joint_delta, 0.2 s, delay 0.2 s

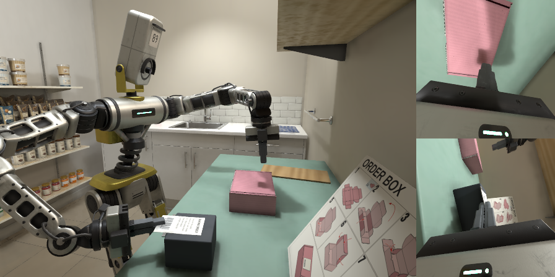R joints 58 76 -99 94 36 48 -60, 459 -267 77, 60 80 0, 0 0 100, 0. L joints 104 20 -106 65 -78 84 -23, 570 134 163, 8 4 -100, 91 40 9, 0. Torso joints 443. Base. Camera 866 -643 405, -55 81 -20, 82 57 0

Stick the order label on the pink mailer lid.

R495511499508499506497499 L501501500502500500501500 B500500500
